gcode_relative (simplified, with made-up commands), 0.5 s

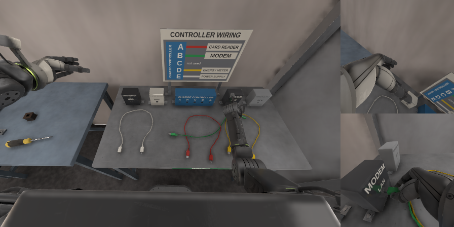R 622 -404 45, 73 -1 -69, -9 -99 -8, 5, tips 12 27 105, 13 50 106, 5 38 53, -8 35 47, -18 36 42. L 468 294 432, 62 -64 -45, -67 -73 11, 81, tips 13 10 103, 18 -89 104, 3 -89 105, -11 -90 102, -24 -88 86. Base. Camera 125 2 662, 57 1 -82, 2 -100 0

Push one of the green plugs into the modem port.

T1 G91 G1 X5.8 Y1.1 Z0.4 A1.5 B0.2 C-1.7 S0.0
